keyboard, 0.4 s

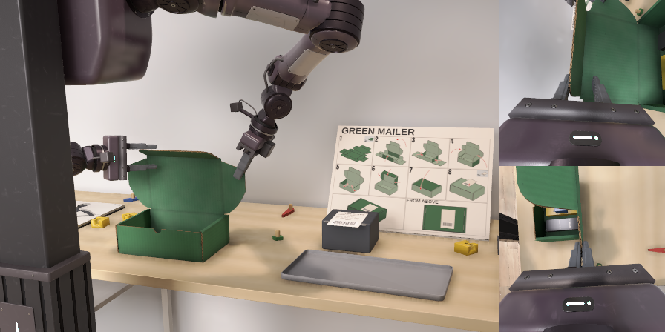R -36 305 1448, -46 87 20, 36 -2 93, 2. L -264 264 1504, 86 9 51, -4 99 -11, 40. Base. Camera 492, -1 19 98, 100 3 0

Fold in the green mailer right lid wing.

R> x2 L> a22 r8 w11 k14 j5 x1
